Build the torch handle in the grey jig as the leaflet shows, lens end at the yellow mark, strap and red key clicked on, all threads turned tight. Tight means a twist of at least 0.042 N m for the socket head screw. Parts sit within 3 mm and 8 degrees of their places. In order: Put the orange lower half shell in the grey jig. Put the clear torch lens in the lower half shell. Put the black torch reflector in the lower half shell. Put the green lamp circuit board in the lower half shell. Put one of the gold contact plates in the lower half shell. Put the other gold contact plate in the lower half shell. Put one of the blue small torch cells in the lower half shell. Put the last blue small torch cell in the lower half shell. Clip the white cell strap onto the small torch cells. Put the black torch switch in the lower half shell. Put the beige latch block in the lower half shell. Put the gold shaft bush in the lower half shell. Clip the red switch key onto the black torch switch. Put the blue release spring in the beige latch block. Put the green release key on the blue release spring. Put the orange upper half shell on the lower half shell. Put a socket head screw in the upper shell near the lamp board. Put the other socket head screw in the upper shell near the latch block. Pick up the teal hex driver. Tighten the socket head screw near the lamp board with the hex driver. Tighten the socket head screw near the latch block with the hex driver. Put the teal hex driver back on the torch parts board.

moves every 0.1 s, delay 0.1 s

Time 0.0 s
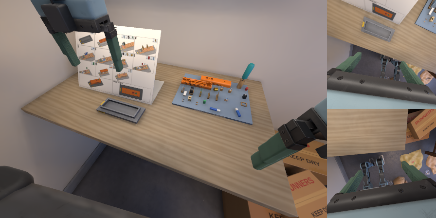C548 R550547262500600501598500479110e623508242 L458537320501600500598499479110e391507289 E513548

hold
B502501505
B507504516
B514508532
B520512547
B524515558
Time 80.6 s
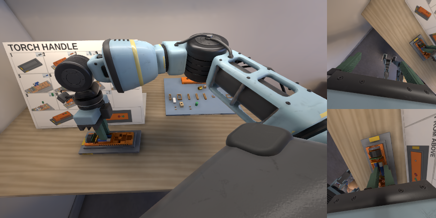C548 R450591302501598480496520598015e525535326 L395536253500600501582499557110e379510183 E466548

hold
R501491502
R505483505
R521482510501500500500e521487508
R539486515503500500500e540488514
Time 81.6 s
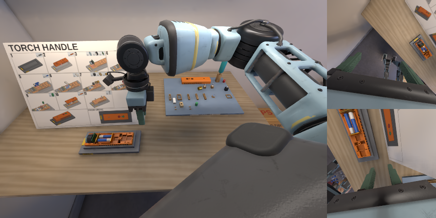C548 R484584317500599490495510599036e557530334 L395537253500600501582499557110e379511183 E466548

R551503556505500499500e552501494 Le500500500
R542505555505499499500e538503493
R533507552505499500500e529502493
R525513540504500500500
R517514529503500500500
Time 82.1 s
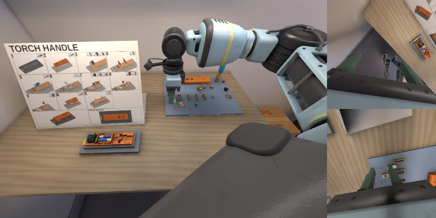C548 R508588346499600499494501600036e583533332 L395538253500600501582499557110e379511183 E466548

R509514516502500499500
R503511506
R501506501
hold
R500500500
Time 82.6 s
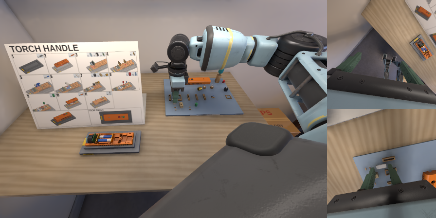C548 R512593352500600501494499600036e586536331 L395538253500600501582499557110e379511183 E466548

hold
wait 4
R500506500
R500513500
R500513500
R500509500
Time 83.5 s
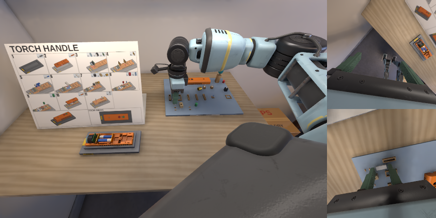C548 R512596352500600501494499600036e586537331 L395538253500600501582499557110e379511183 E466548

hold
hold
R500500500500500500485
hold
hold
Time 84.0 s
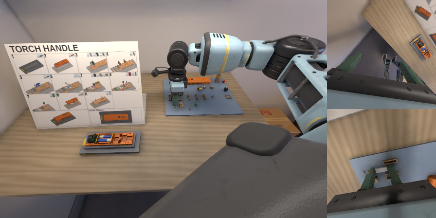C548 R512598352500600501494499600032e586538331 L395538253500600501582499557110e379511183 E466548

hold
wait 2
R499492499
R497483496
R491479484
R483481470
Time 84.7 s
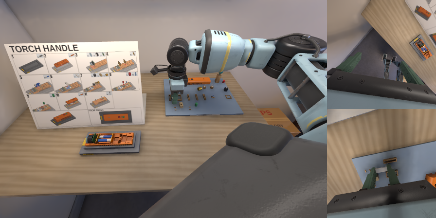C548 R511595351500600501494499600030e585536331 L395538253500600501582499557110e379511183 E466548

R473484455e480491505
R466488444e470488506
R460490443500501500500e459490507 Le500500500
R455492446e450493506
R449493453499501500500e440493502
